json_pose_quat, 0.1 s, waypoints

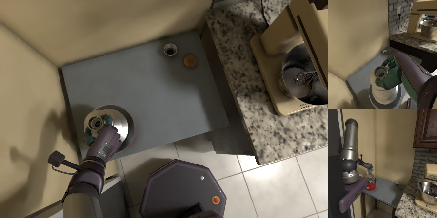R 513 65 1100, 66 11 -74, 17 -99 0, 26, tips 15 19 124, 15 73 126, 6 45 62, -10 43 56, -22 42 51. Base. Camera 345 -60 1803, 15 -9 -98, -52 -85 0
{"arm": {"position": [0.513, 0.065, 1.100], "rotation": [0.029, -0.929, -0.080, -0.360], "gripper": 0.026, "thumb": [0.015, 0.019, 0.124], "index": [0.015, 0.073, 0.126], "middle": [0.006, 0.045, 0.062], "ring": [-0.010, 0.043, 0.056], "little": [-0.022, 0.042, 0.051]}, "base": [0.000, 0.000, 0.000]}

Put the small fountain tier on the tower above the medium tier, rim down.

{"arm": {"position": [0.513, 0.065, 1.095], "gripper": 0.011, "thumb": [0.017, 0.035, 0.121], "index": [0.017, 0.057, 0.122], "middle": [0.006, 0.045, 0.063], "little": [-0.021, 0.041, 0.051]}}
